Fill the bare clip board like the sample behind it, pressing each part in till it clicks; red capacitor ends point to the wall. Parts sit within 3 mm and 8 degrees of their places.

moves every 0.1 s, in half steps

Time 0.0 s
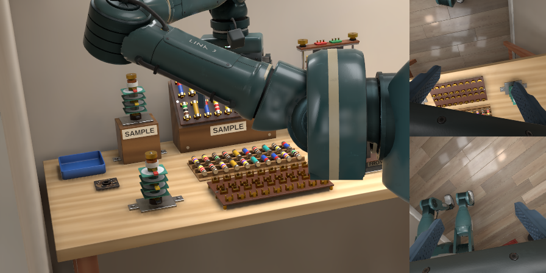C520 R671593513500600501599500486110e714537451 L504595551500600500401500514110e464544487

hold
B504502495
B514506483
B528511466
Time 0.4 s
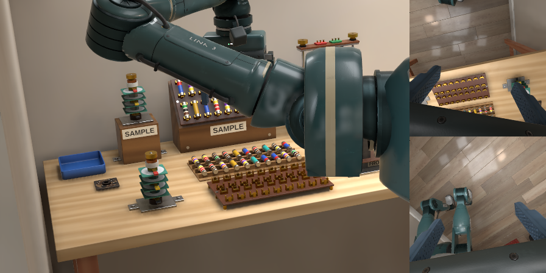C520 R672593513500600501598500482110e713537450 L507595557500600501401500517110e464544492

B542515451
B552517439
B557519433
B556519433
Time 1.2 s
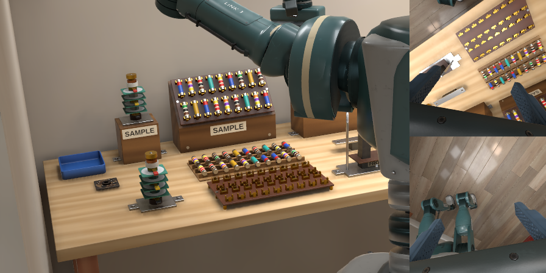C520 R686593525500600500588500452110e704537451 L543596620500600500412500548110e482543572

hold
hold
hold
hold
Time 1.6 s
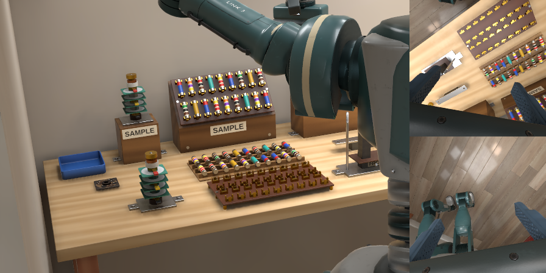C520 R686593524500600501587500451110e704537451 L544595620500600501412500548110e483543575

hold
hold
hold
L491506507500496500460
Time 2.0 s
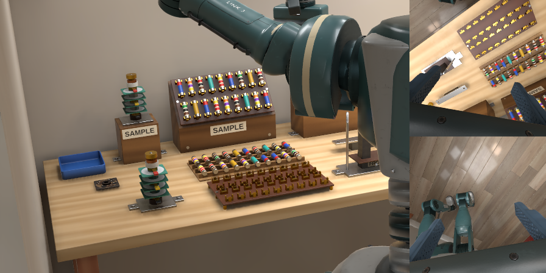C520 R686593525500600501587500451110e704537451 L544596620500600501412500548110e483544575

L482516516500490500460
L468530531500484500460
L455542543500476500460
L446554550500472500460
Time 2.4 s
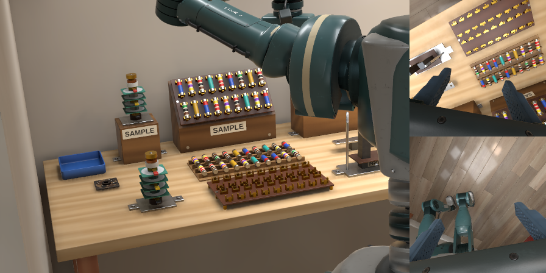C520 R686593525500600501587500451110e704537451 L536603627500600500406500535076e481548575

L444560552500470500460
L446566552500468500460
L448570551500468500460
L451572547500468500464
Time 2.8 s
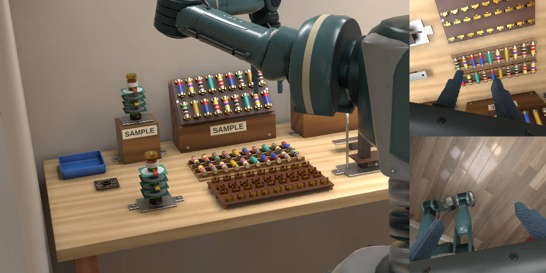C520 R686593525500600501587500451110e704537451 L524617638500600500401500513040e480554577

L451574545500468500500
L453578543502468500500
L457580544502468500500
L461580540500468500500
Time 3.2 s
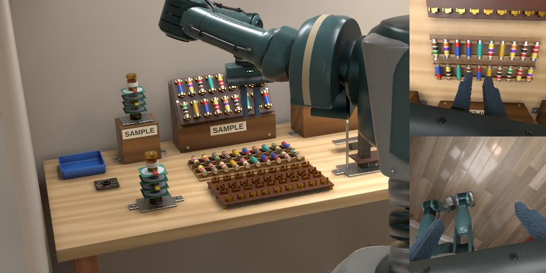C520 R686593525500600501587500451110e704537451 L514634647500600500401500489017e483557581

L466576535500472500500
L473566527502476500500
L480550520502482500500
L489530513502490500500
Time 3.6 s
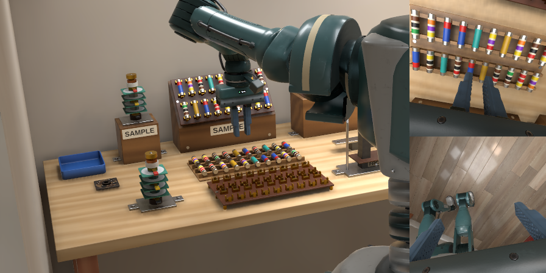C520 R686593525500600501587500451110e704537451 L509647652500600500404500473017e488559587

L495514506500496500500
L498504502500498500500
hold
L500500500
hold
L502502500
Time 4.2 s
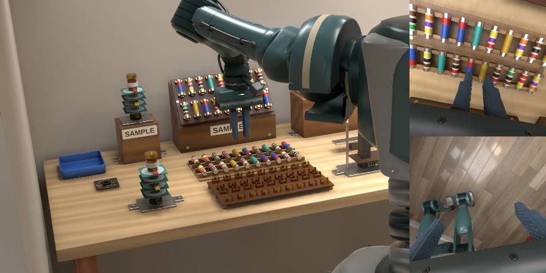C520 R686593525500600501587500451110e704537451 L508648653500600500404500472017e489559588

L508508505
L515516512
L517526514500502500500
L513536511
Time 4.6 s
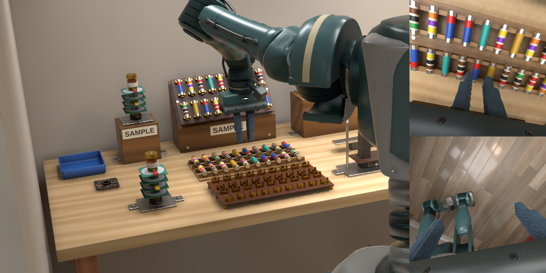C520 R686593525500600501587500451110e704537451 L511652655500600500404500473017e492560591

L508536505
L502532502
L500528502
L500526500
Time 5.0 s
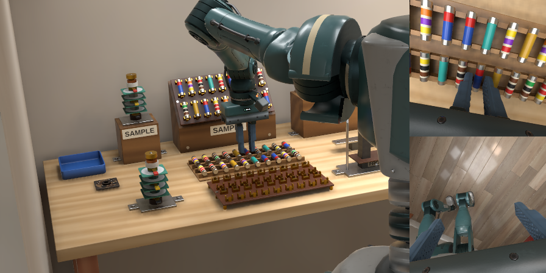C520 R686593525500600501587500451110e704537451 L512659655500600500404500473017e495562594

L500518500
L500510500500500500483e510496505
Le508496505
hold
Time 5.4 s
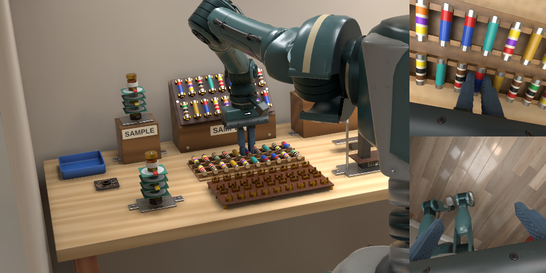C520 R686593525500600501587500451110e704537451 L512661655500600500404500473012e497563595

hold
L500498500
L500482500
L500464498500502500500
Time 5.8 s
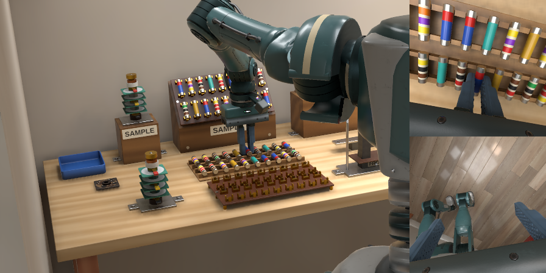C520 R686593525500600501587500451110e704537451 L512659655500600500404500473011e496562595

L497460492500514500500
L492470483500530500500
L487480468500558500500
L483486456500582500500
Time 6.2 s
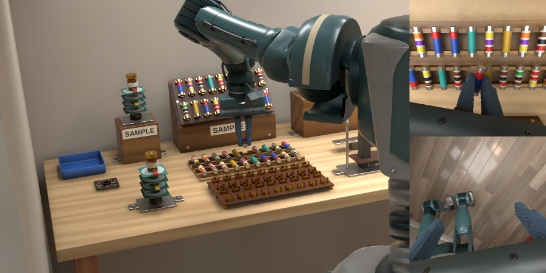C520 R686593525500600501587500451110e704537451 L510653652500600500400500496011e490560589

L480494445500598500500
L478500443500604500500
L481502450500598500500
L487502456500586500500e451620432
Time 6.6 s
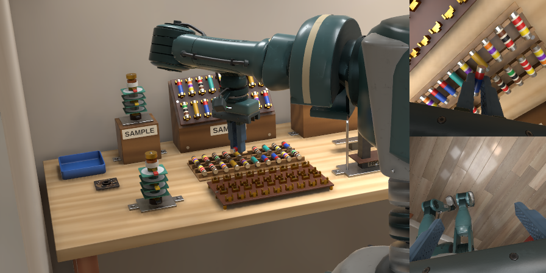C520 R686593525500600501587500451110e704537451 L506652640500600500428500569011e476571576

L488502460500578500500
L481502454500588500500
L476500445500604500500
L474500441502610500500
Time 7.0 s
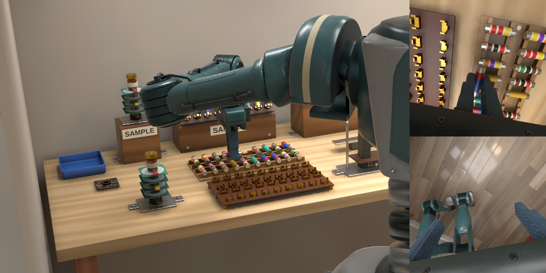C520 R686593525500600501587500451110e704537451 L502652631500600500478500597011e471594562

L476502443502610500500
L476502441500612500500e486518440
L478502443500612500500
L478500445500608500500
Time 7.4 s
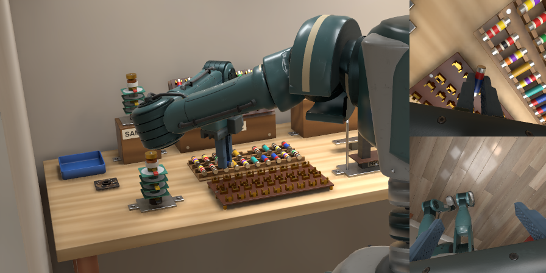C520 R686593525500600501587500451110e704537451 L496652617500600500563500578011e469600549

L480502447502602500500
L482504458500584500500
L487506468500562500500
L494510481500538500500
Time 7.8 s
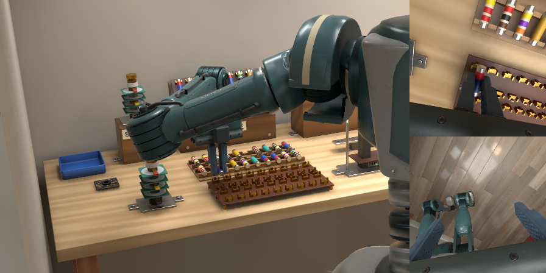C520 R686593525500600501587500451110e704537451 L493653608500600500595500533011e468601539

L497512490500520500500
L500510496
hold
L500500500500500500500
hold
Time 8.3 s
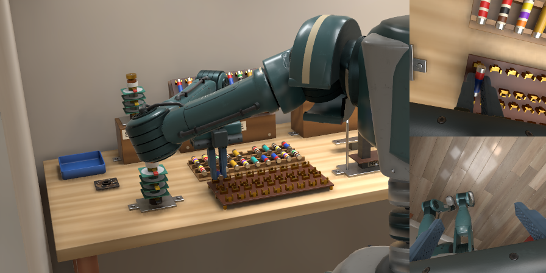C520 R686593525500600501587500451110e704537451 L493654607500600500596500527011e468601537

hold
L498500496
L495500491
L497504492
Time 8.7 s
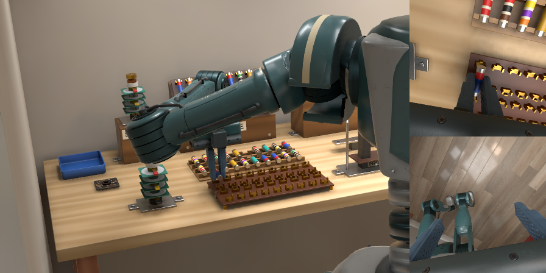C520 R686593525500600501587500451110e704537451 L492654606500600500596500527011e468602536

L498510496e505510494
L500514500e506516497
L500516500e506518497
L502522500e508522497
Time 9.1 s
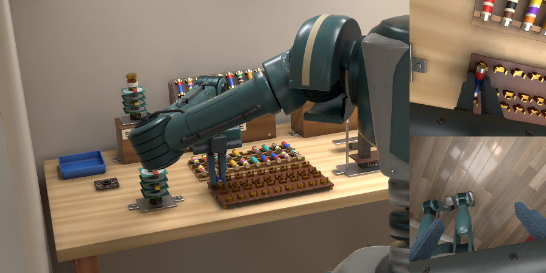C520 R686593525500600501587500451110e704537451 L492658606500600500596500527011e469604535

L500524500e508520497
L500520500
L500522500500500498500
hold
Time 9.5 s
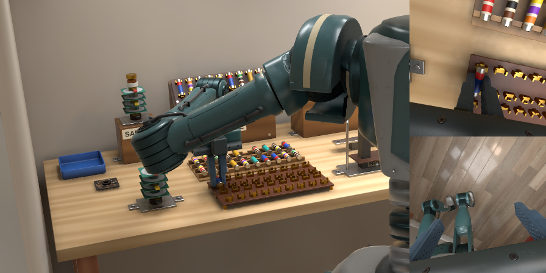C520 R686593524500600501587500451110e704537451 L492658606499600500596501527011e470606535

hold
L500510500
L500498500
L500496500
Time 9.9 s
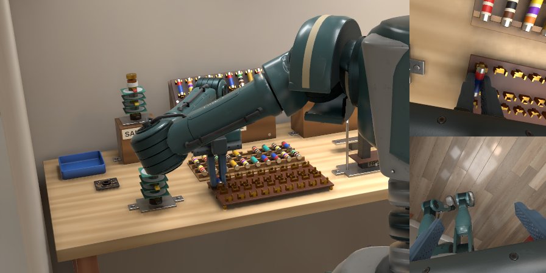C520 R686593525500600501587500451110e704537451 L492658606500600500596500527011e470607535

hold
hold
hold
L500500500500500500500
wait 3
L500500500500500500510
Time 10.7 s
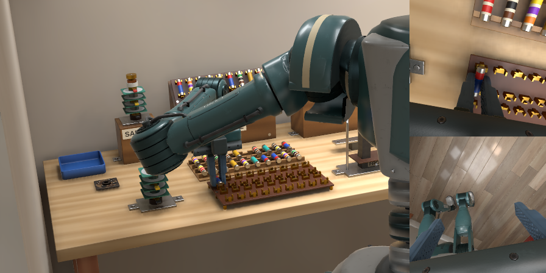C520 R686593525500600501587500451110e704537451 L492658606500600500596500527011e470606535

L500500500500500500506
hold
hold
L500498500
L500482498
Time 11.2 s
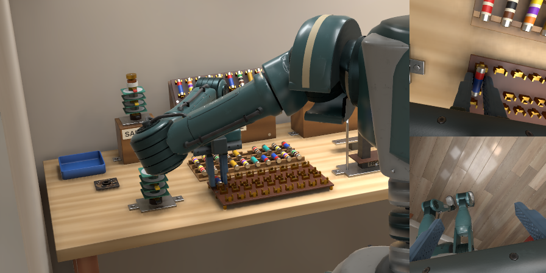C520 R686593525500600501587500451110e704537451 L492658606500600500596500527017e470606535

L498464498
L495464511
L490474533
L478484568
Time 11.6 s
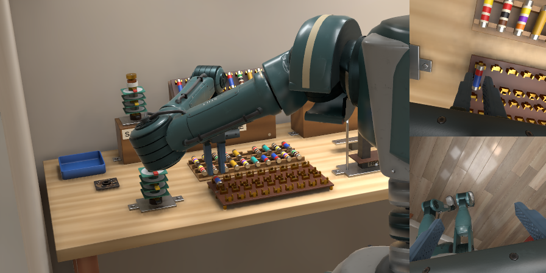C520 R686593525500600501587500451110e704537451 L491651609500600500596500527017e469605538

L467492599
L463496621
L462498625500500500500
L466502609
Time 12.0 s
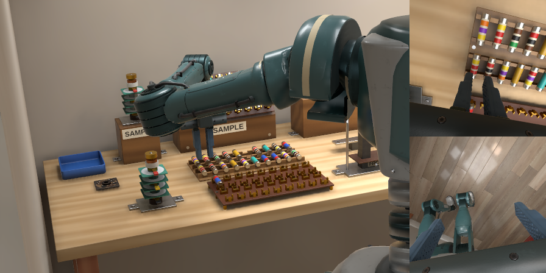C520 R686593525500600501587500451110e704537451 L484650632500600499596500527017e470594559

L471508585
L480518554
L487524531
L493520513e513454528
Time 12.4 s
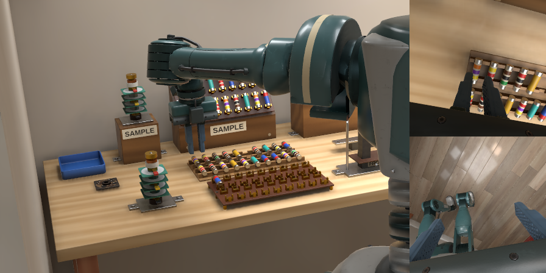C520 R686593525500600501587500451110e704537451 L480653645500600499596500527017e475575574

L498510504e503488508
Le498502500
hold
hold
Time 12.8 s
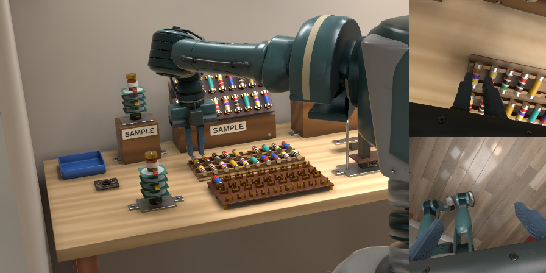C520 R686593525500600501587500451110e703537451 L479655646500600500596500527017e476574575

L498504498500498500500
L498506496
L498506496
L498504496
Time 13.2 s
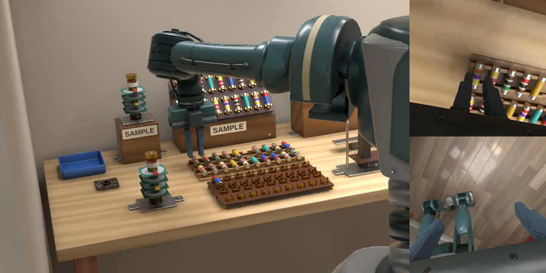C520 R686593525500600501587500451110e703537451 L479656645500600500596500528017e475575575

L498508498
L498516500
L498522500
L500524500
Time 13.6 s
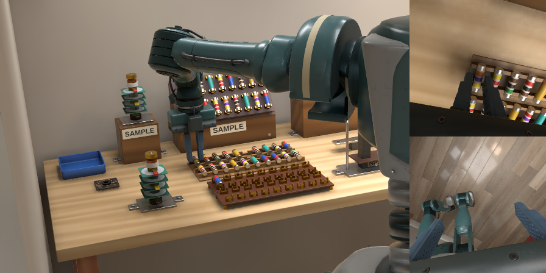C520 R686593525500600501587500451110e703537451 L479659645500600500596500527017e476573576

L500518500
L500510500500500500483
hold
hold
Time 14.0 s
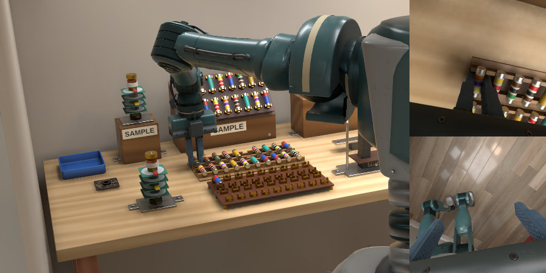C520 R686593525500600501587500451110e703537451 L479661645500600500596500527011e478571578

hold
L500498500
L500480500
L502464496
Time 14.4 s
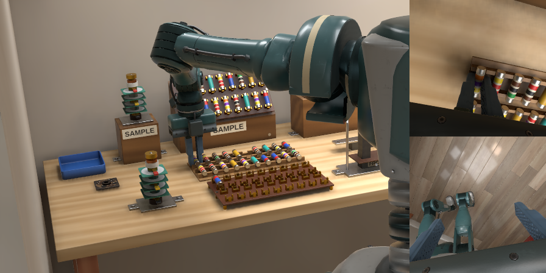C520 R686593525500600501587500451110e703537451 L479660645500600500596500527011e477572577

L514462483e468584446
L524470464
L535476433
L548482407
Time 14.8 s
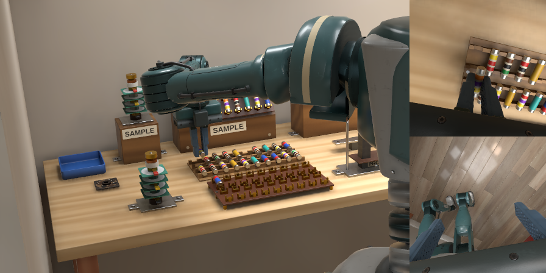C520 R686593525500600501587500451110e703537451 L484653637500600500596500528011e471591563

L554490391
L557496385
L551502401
L541506422
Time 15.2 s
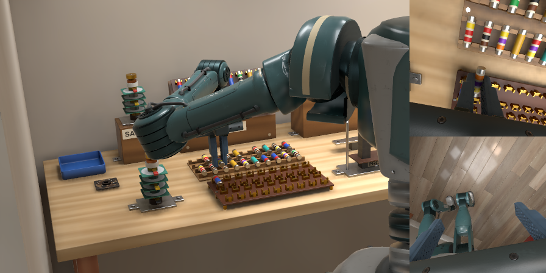C520 R686593525500600501587500451110e703537451 L495651615500600501596500528011e470604545

L528512451
L515514473
L507510489
hold
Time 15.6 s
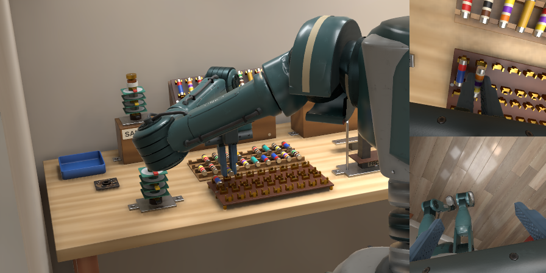C520 R686593525500600501587500451110e703537451 L499653608500600500596500528011e470607540

hold
hold
L500510502
L500518502
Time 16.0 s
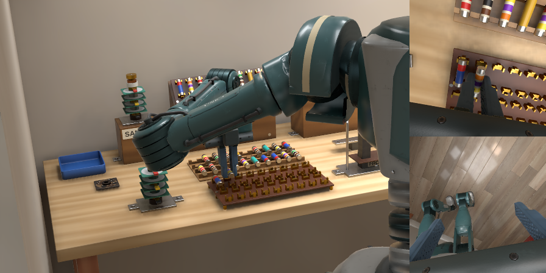C520 R686593525500600501587500451110e703537451 L499655608500600500596500528011e470607540

L500520500
L500518500
L500522500
L500524500
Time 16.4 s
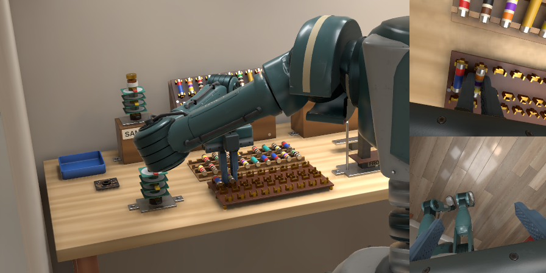C520 R686593524500600501587500451110e703537451 L499658608500600500596500528011e470607540

L500526500
hold
L500508500
L498498500
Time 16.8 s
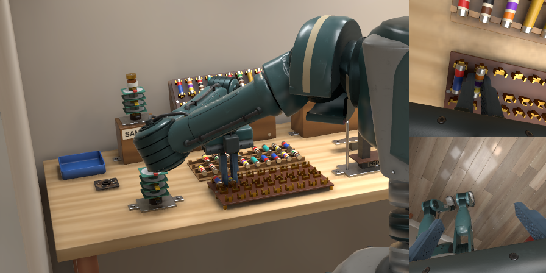C520 R686593525500600501587500451110e703537451 L499659608500600500596500528011e470607540

L500496500
hold
L500496500
hold
L500500500500500500500
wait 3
L500500500500500500510
L500500500500500500506
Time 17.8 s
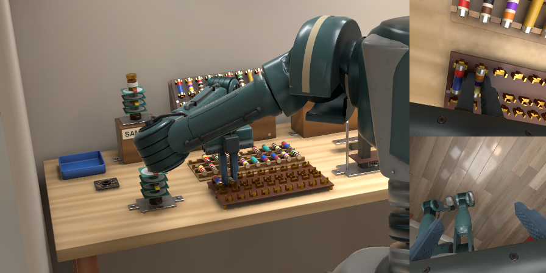C520 R686593525500600501587500451110e703537451 L499659608500600500596500528011e470607539

hold
hold
hold
hold
L500498500
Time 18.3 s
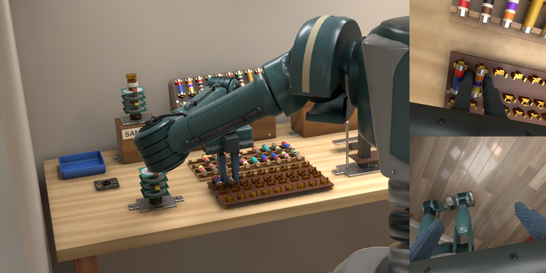C520 R686593525500600501587500451110e703537451 L499658608500600500596500528017e470607539

L500482500
L498464502
L489462523500502500500
L478474554
